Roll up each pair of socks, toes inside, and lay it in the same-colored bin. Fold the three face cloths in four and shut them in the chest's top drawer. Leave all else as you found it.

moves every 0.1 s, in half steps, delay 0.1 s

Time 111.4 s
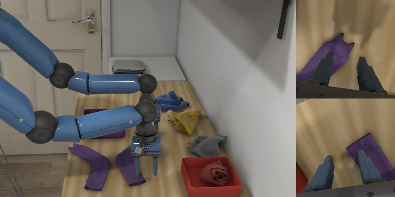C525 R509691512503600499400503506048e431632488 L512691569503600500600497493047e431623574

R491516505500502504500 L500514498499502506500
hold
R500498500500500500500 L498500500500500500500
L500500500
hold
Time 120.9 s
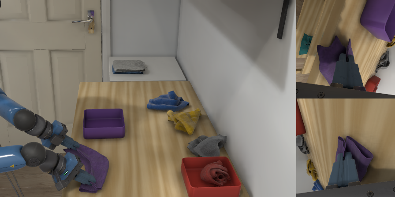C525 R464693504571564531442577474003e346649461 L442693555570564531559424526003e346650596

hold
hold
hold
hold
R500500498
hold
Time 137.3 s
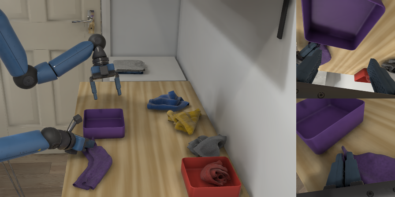C525 R455694564548552570584495446007e372641468 L468660601524585453595491531090e388636592

R507502495
hold
R502502498
hold
hold
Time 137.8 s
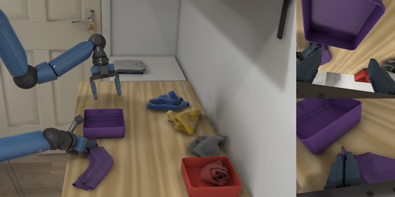C525 R456694563548552570584495446007e372641468 L468660601524585453595491531090e388636592

R508478497499498488500
R519452494499494476500
R525438491494492463500
R527436489491492453500
R526444487487492450500
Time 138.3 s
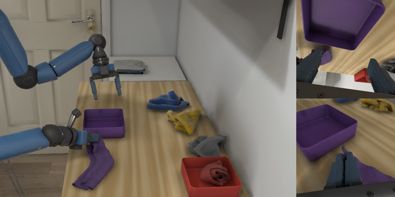C525 R461684561555543571583475451007e371641467 L468661601524585453595491531090e388636592

R524452486485492450500
R519460490483494452500
R517466490481494454500
R517472492481494456500
R515478494479496455500
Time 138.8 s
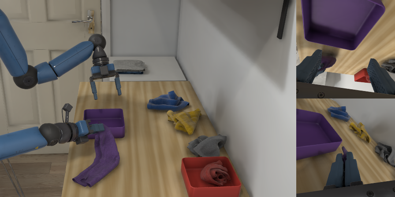C525 R467671558567525570562430465007e368641465 L468660601524585453595491531090e388636592

R515482496474496457500
R514484500472496457500
R514484502470496457500
R512486501470496459500
R512486501470498459500
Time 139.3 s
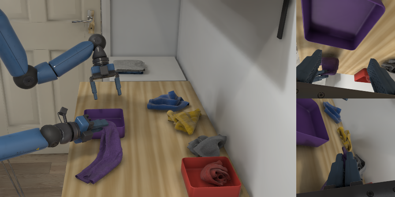C525 R471667557573514567528404490007e370641466 L468660601524585453595491531090e388636592

R512488501468498458500
R512490501466498460500
R512490501464498460500
R512490501464500460500
R510494501464500462500
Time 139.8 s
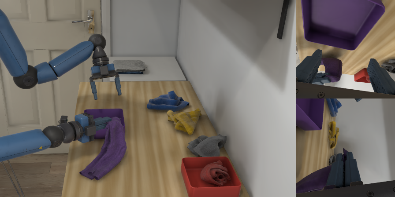C525 R474664558575506565489403523007e372641468 L468660601524585453595491531090e388636592

R508494501462502462500
R508494501462502462500
R506496501469502471500
R504500500478502480500
R502500500487500489500
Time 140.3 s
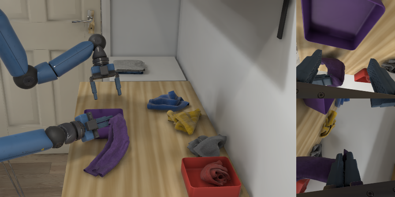C525 R476663558577503563463421548007e373641469 L468660601524585453595491531090e388636592

hold
hold
hold
R504496500502502496500
R508492503503504494500
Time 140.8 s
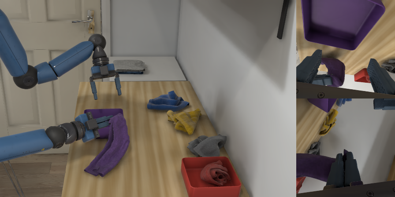C525 R476663558578501563460424551007e373641469 L468660601524585453595491531090e388636592

R511490507503504490500
R515486508505504488500
R517486508505506487500
R515486508503506486500
R515486508502506486500
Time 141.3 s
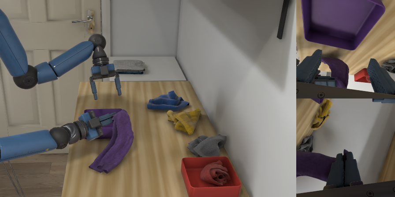C525 R480659560580490559454427550007e378641473 L468661601524585453595491531090e388636592

R515486508502506486500
R515486508500506486495
R513488507499506488500
R513490507499506488500
R513490507497506488500
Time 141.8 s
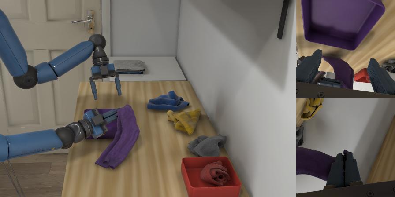C525 R485656562582480554448433553007e383640478 L468660601524585453595491531090e388636592

R513488507496506485500
R511492507495506487500
R511492507493506487500
R511492507491506487500
R511492507488508485500
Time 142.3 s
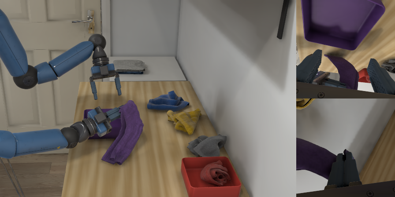C525 R488654564582473551444443560005e387639483 L468660601524585453595491531090e388636592

R509494507482510480500
R509494507474512477500
R510494505467514474500
R510494505461518470500
R507494507455520469500
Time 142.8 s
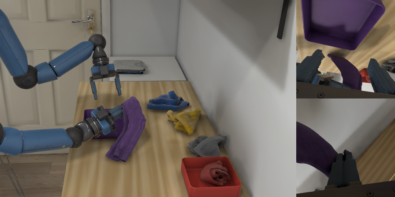C525 R491652566581467548443475578005e392638487 L468660601524585453595491531090e388636592

R507494507451522469500
R507496507451522467500
R506496505461518472500
R504498502472514481500
R502498502485508490500
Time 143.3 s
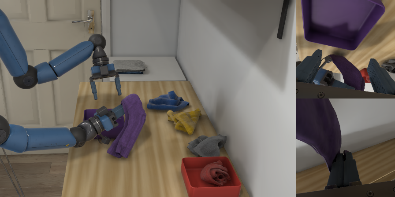C525 R493651568580464547458521588005e394637489 L468661601524585453595491531090e388636592

hold
R500500500498500500500
hold
hold
R498502496490504495500
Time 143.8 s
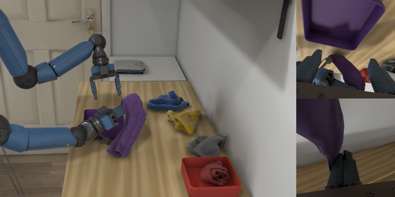C525 R493651568581464547459524588005e394637490 L468660601524585453595491531090e388636592

R497504494477508491500
R493506491465512486500
R491506489458514483500
R493508487452514481500
R493508489452512481500
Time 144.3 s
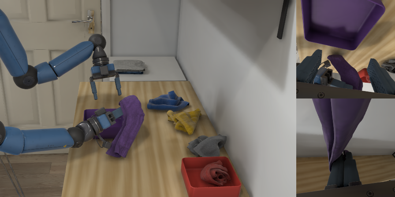C525 R491653565581470550474557578005e390638485 L468660601524585453595491531090e388636592

R493510489452512481500
R493508489450512479500
R493508489450510479500
R493508491452510479500
R493508491452510479500
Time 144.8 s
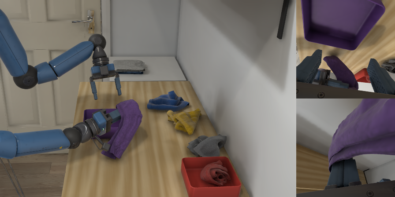C525 R489656562582478553495590544005e386640481 L468660601524585453595491531090e388636592

R493506491452508479500
R493508491452506477500
R493508493450506477500
R491508493450506477500
R491506493452506477500
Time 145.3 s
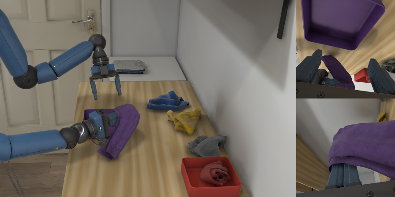C525 R487658560582487556517599499005e382641477 L468661601524585453595491531090e388636592

R493506493452504475500
R493506493452502475500
R493508493452502475500
R493506493452502475500
R493506493452502475500
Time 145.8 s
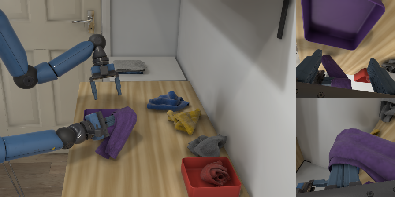C525 R485660558581493559538581456005e379641474 L468661601524585453595491531090e388636592

R490506495452500475500
R492506497462500480500
R496504498473500485500
R498502500485500492500
hold
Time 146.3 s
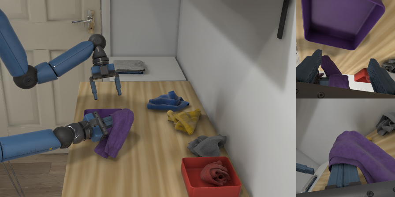C525 R484661557580498560550557435004e378641473 L468660601524585453595491531090e388636592

hold
hold
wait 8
R534502506492502495500
R573506516483504492500
R608510526473506491500
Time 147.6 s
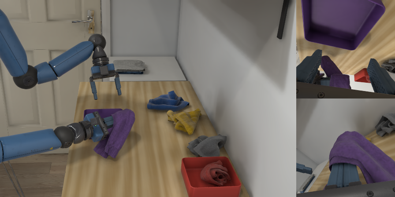C525 R489662559581499559550553432004e383640477 L468660601524585453595491531090e388636592

R628514528467506492500
R616512523465504492500
R589510518465502490500
R561510513465498488500
R545508509465496488500
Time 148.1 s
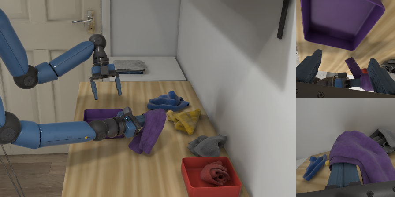C525 R516665565583508555551529419004e404634490 L468661601523585453595491531090e388636592

R537508508467496488500
R533508510467494488500
R529508509465494486500
R527506507467494486500
R521506506467492486500
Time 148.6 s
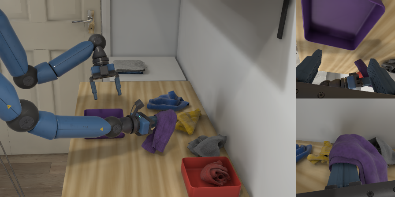C525 R526667568582516555557495418004e416627496 L468661601524585453595491531090e388636592

R516506504467490486500
R510504503469490485500
R508502503470490483500
R504504502470490483500
R502502500470490483500
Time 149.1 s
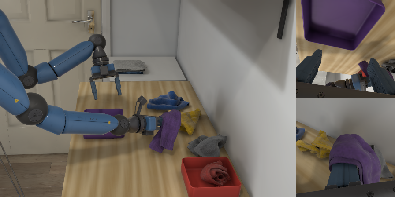C525 R531669569580521557560460431004e422623498 L468660601524585453595491531090e388636592

R502502500472490483500
R500502500472490483500
R500500500472490481500
R500500500472490481500
R502502500472490483500
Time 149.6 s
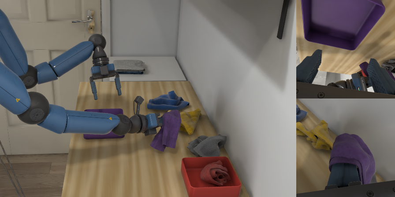C525 R531669569578523558556433451004e422622498 L468660601524585453595491531090e388636592

R502502500470490483500
R500500500470490481500
R500500500472490481500
R500502498472488483500
R500500500472488483500
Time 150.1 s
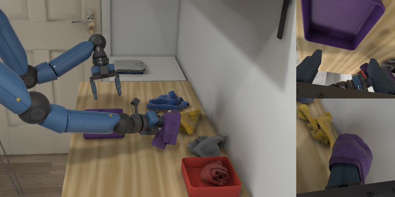C525 R531670569577526559546414478004e423622498 L468661601524585453595491531090e388636592

R500500500472490481500
R500500500472490481500
R500500500475490485500
R500498500483494490500
hold
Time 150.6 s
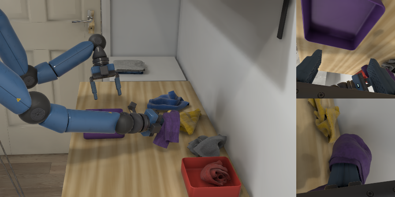C525 R532670569575529559533406504004e423622498 L468661601524585453595491531090e388636592

R498500500498498498500
hold
hold
hold
hold
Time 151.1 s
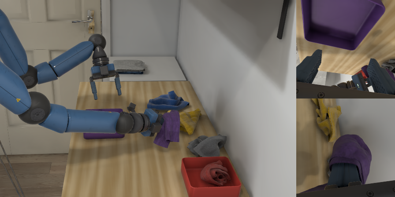C525 R532670569575529559531405506004e423622498 L468661601524585453595491531090e388636592

hold
hold
hold
hold
hold
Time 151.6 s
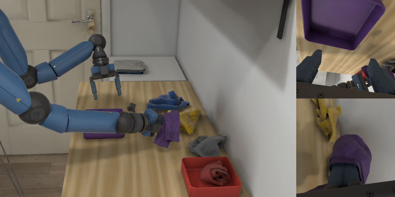C525 R532670569575529559532405506004e423622498 L468661601524585453595491531090e388636592

hold
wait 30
R494498497493496493500
R490498495485492488500
R485498490480486484500
R479496488474482479500
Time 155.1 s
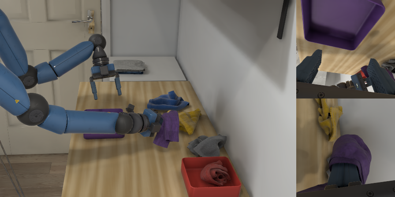C525 R530670568574529561525404514004e421624496 L468661601524585453595491531090e388636592

R475498487470482477500
R475496487472484477500
R477496487472484479500
R477496489472484481500
R475498489474486483500
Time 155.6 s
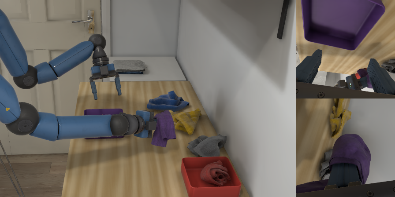C525 R524669565570531564501409542004e414630491 L468660601524585453595491531090e388636592

R475498489476486483500
R475496489476488483500
R473496489475488485500
R473496491477488487500
R475496491477490487500
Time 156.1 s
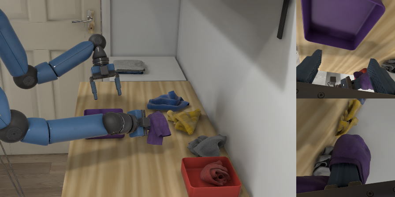C525 R517669562567536565482423561004e407634487 L468661601524585453595491531090e388636592

R473498491477490487500
R471498489479490490500
R471498489479492490500
R473496491479492490500
R471498491481492492500
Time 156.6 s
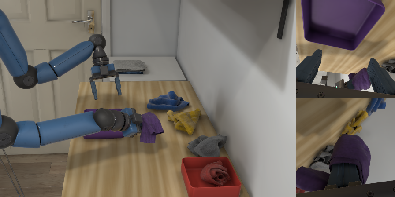C525 R509668559566542562469440573004e400637484 L468661601524585453595491531090e388636592

R471498491483492494500
R477498493487494495500
R484498496490496497500
R492498497
hold
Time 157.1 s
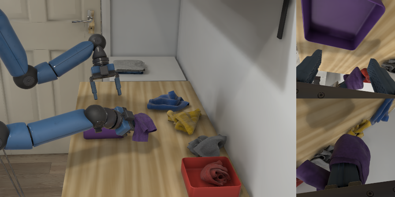C525 R503667557564547560463451579004e395638482 L468660601524585453595491531090e388636592

R500500500
hold
hold
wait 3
R498500500500500498500 L509496495502504496500
R498500500500502496500 L519492490505510490500
